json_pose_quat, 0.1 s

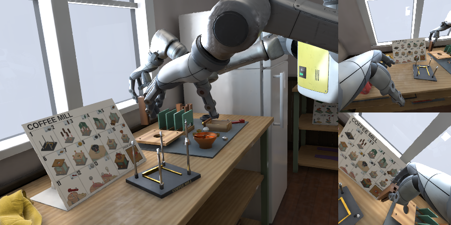R 718 -122 273, -1 0 -100, 92 -38 -1, 21, tips 15 31 134, 25 68 136, 6 69 135, -11 46 60. L 583 419 342, -9 -51 -86, -94 33 -10, 104, tips 9 10 133, 25 -112 135, 6 -113 135, -11 -113 131. Base. Camera 612 1021 473, 1 -97 -23, -100 1 -8
{"right": {"position": [0.718, -0.122, 0.273], "rotation": [0.002, -0.831, -0.556, 0.006], "gripper": 0.021, "thumb": [0.015, 0.031, 0.134], "index": [0.025, 0.068, 0.136], "middle": [0.006, 0.069, 0.135], "ring": [-0.011, 0.046, 0.060]}, "left": {"position": [0.583, 0.419, 0.342], "rotation": [0.187, 0.545, -0.795, 0.190], "gripper": 0.104, "thumb": [0.009, 0.010, 0.133], "index": [0.025, -0.112, 0.135], "middle": [0.006, -0.113, 0.135], "ring": [-0.011, -0.113, 0.131]}, "base": [0.000, 0.000, 0.000]}

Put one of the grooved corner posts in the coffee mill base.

{"right": {"position": [0.731, -0.068, 0.276], "rotation": [-0.001, -0.869, -0.495, 0.004], "gripper": 0.006, "thumb": [0.015, 0.057, 0.125], "index": [0.023, 0.054, 0.131], "middle": [0.006, 0.056, 0.130], "ring": [-0.011, 0.046, 0.061]}, "left": {"position": [0.582, 0.419, 0.342], "rotation": [0.187, 0.545, -0.795, 0.191]}}
